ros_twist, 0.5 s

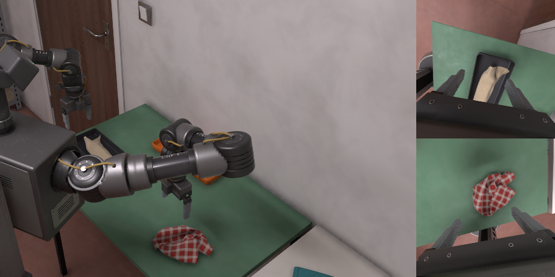R 337 -371 960, 0 1 -100, -47 -89 -1, 110. L 620 217 912, 0 0 -100, 93 -37 0, 90. Base. Camera -749 -922 2182, 73 30 -61, 41 -91 5

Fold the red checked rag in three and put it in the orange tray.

right_twist: {linear: {x: -0.014, y: -0.023, z: 0.004}, angular: {x: 0.00, y: -0.01, z: 0.09}}
right_gripper: {position: 0.110}
left_twist: {linear: {x: 0.000, y: 0.000, z: 0.000}, angular: {x: 0.00, y: 0.00, z: 0.00}}
left_gripper: {position: 0.090}
cmd_vel: {linear: {x: 0.000, y: 0.000}, angular: {z: 0.000}}
